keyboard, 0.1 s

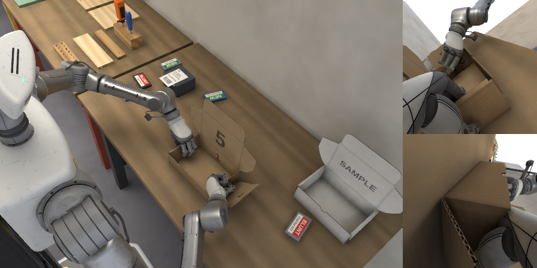R 135 1135 699, 68 45 57, -63 -2 77, 0, tips 19 44 122, 20 58 124, 7 48 68, -11 47 60. L -47 1147 853, 9 99 -11, -63 14 77, 12, tips 17 -41 131, 24 -69 135, 7 -69 134, -11 -70 130. Base. Camera 1176, 2 77 64, 100 -3 0

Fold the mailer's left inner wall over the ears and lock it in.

L> x11 thumb 0 -1 -1 index 0 1 -1 middle 0 1 0 ring 0 1 0
